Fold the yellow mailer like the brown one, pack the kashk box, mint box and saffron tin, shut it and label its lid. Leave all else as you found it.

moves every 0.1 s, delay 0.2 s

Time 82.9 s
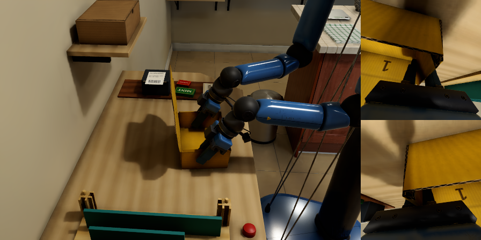C535 R515687505447585498505501400013e615634544 L517683450444583499506503400021e630633447

hold
hold
hold
hold
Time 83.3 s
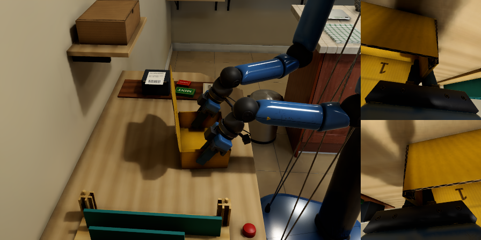C535 R515687505447585498505501400013e616634544 L517683449444583497506501400013e630633447

L500507500500500499509
L500508500
hold
hold
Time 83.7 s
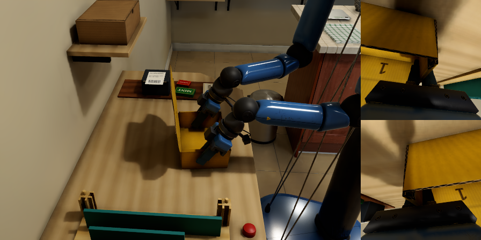C535 R515687505447585498505501400013e616634544 L517683449444583497505500400013e630633447

L500508499500499499509
hold
hold
hold
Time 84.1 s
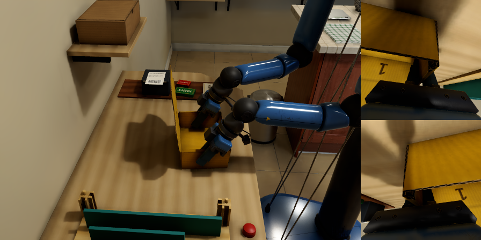C535 R515687505447585498505501400013e616634544 L517684449444583497506500400015e630633447

hold
hold
L500509499498500500507
L500513499496500499500
L500515499496500499500
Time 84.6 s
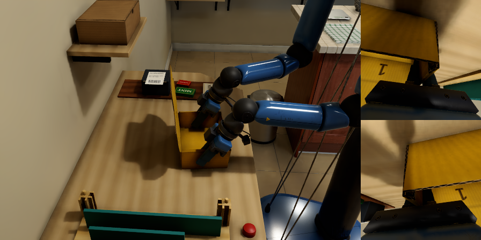C535 R515687505447585498505501400013e616634544 L517685449444583497506500400015e630633447

L500515499496499500500
L500518499495499500500
L500520499495499499510
L500520500497499500508
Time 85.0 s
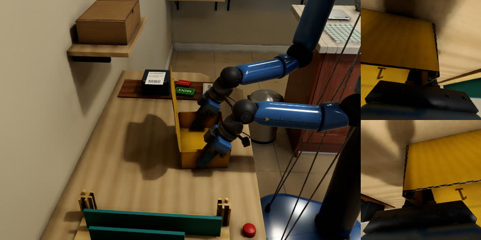C535 R515687505447585498505501400013e615633544 L517686448444583493506495400015e629633447

hold
hold
hold
hold
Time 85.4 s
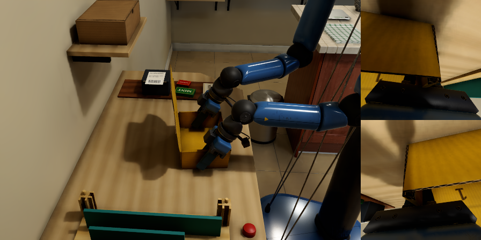C535 R515687505447585498505501400013e615633544 L518687448446584492505494400024e628633447

L499515500498499502500
hold
hold
R498502500502500503521 L498509501501499503497
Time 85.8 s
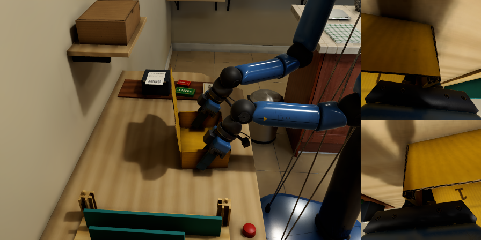C535 R515687505447585498505501400013e615633544 L518688448447584492504493400023e628633447

R496497500503501505500 L498505501504499503500
R497479500503501505500 L498504500
R498460501 L498505500500499503497
R501455507500502501500
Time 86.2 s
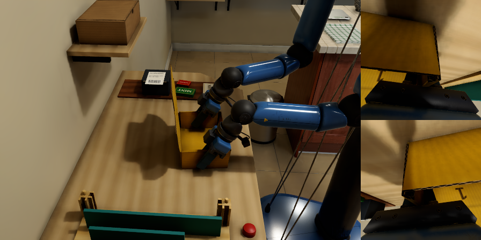C535 R515685505445583500505503400025e616634544 L518687449446584495504497400020e628633447

R503460514499506499500 L499506499500499502497
R504476521497511498500
R504490524495515496500 L500506499500500501497
R506498525495517495500
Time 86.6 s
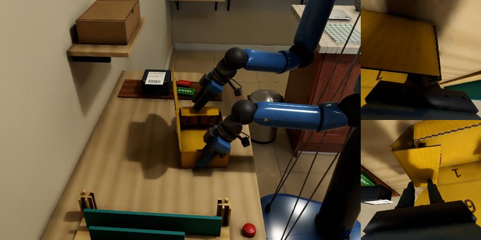C535 R516667509444583503499502400034e617634545 L517687449445584495505497400016e629633447

R506501524495518496500
R507503525495518496500
R507503525495517495500 L500506499500500501497
R506502524495517495500
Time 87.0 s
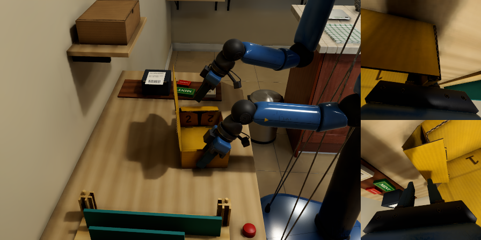C535 R519666520451587509473495404034e618634546 L517687449445584495505497400015e629633447

R506502524495517495500
R507502524495518495500
R507502524494518496500
R507502524494517496500
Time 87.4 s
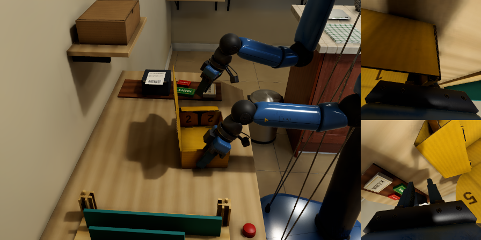C535 R522667532461591513448490415034e618634548 L517687449446584495505498400014e629633447

R507502524495517495500
R507501523495517495500
R506501523495517495500
R507502524495517495500
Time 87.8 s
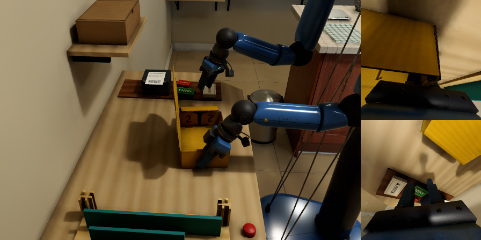C535 R526667542471595514426488434034e618634549 L517687449446584495505498400014e629633447

R507503523495517496500
R507504523495517496500
R507506522495517495540
R506508522495518495540
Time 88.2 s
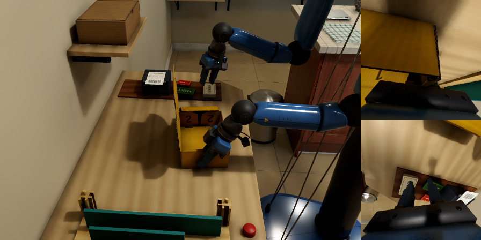C535 R529668553481597512411488456034e616634551 L517687449445584495505498400014e629633447

R506510521494518495540
R506512519494517496540
R505514518495516496540
R505515517495516495532
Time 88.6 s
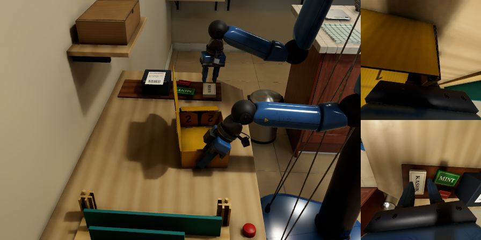C535 R533672563491599507402493483037e615634553 L517687449445584495505498400014e629633447

R504514515496515496500
R502508508498509498500
R501502502499503499500
hold
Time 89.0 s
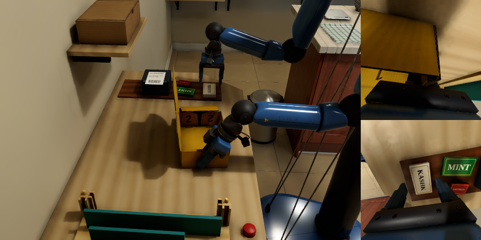C535 R535678570498600501400498507075e613633555 L517687449445584495505498400014e629633447

hold
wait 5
R500500500
hold
hold
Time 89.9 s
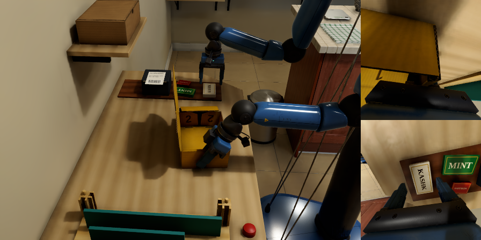C535 R535678570499600501400499508076e613633556 L517687449445584495505498400014e629633447

R499500499
R499502499
R496512500500500499500
R495521502500499498500
R496521502
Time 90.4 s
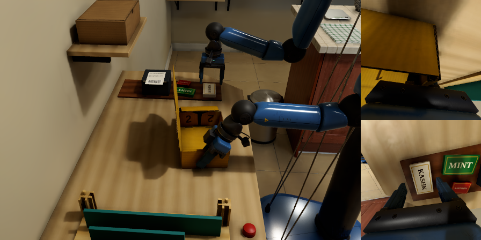C535 R535678570499600501400499508076e613633556 L517687449445584495505498400014e629633447

R498516500
R499511499
R499507499
hold
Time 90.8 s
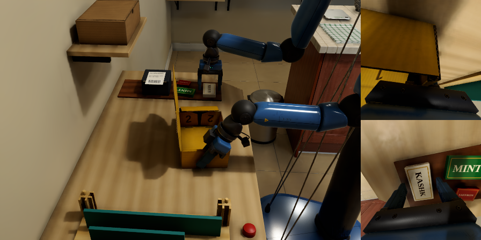C535 R534687571500600501400500507076e612633556 L517687449445584495505498400014e629633447

R499501500
R499500500500500500497
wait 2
R499500500500500500496
hold
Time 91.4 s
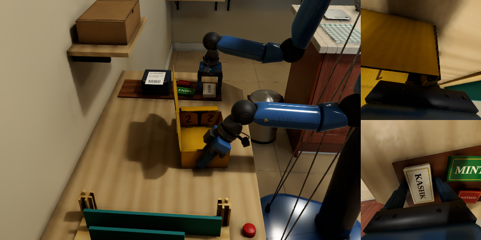C535 R534688571500600501400500507076e612633556 L517687449445584495505498400014e629633447

R499500499500500500497
hold
R499501499500500500497
hold
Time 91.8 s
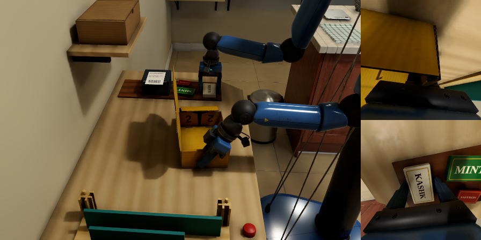C535 R534688571500600500400500507069e612633556 L517687449445584495505498400014e629633447

R500500500500500500497
hold
R499500500500500500497
hold
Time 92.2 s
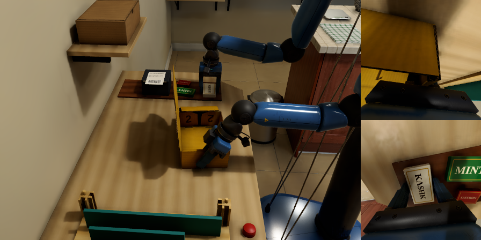C535 R534688571500600500400500507063e612633556 L517687449445584495505498400014e629633447

R499501499500500500497
hold
R499500500500500500497
hold
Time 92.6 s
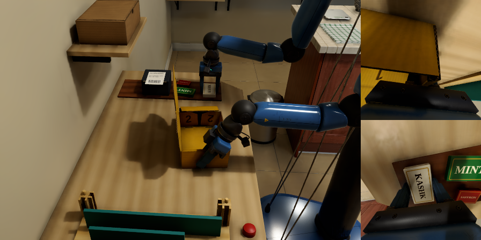C535 R534688571500600500400500507057e612633556 L517687449445584495505498400014e629633447

hold
R499500499500500499497
hold
R499500499500500500500
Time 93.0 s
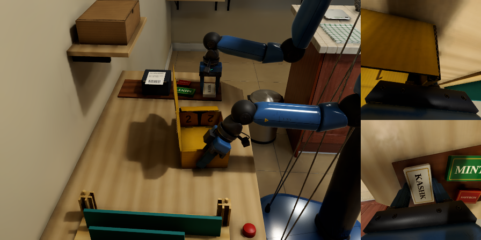C535 R534688571500600500400500507055e612633556 L517687449445584495505498400014e629633447

hold
hold
R499479496
R498458490
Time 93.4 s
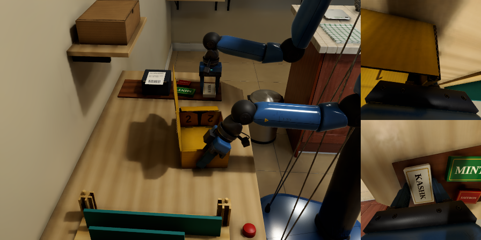C535 R534688571500600500400500507055e612633556 L517687449445584495505498400014e629633447

R495455480
R493463469500499500500
R492478458
R491491451500498499500
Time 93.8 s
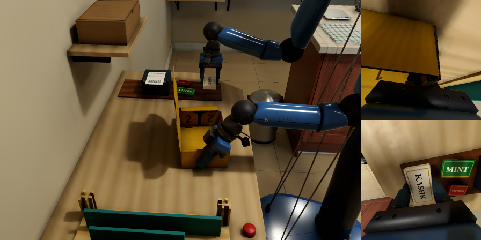C535 R533675566500600500400500507055e610633555 L517687449445584495505498400014e629633447

R490498448
R490500447500498500500
R490499447499497500500
R490499447499498500500
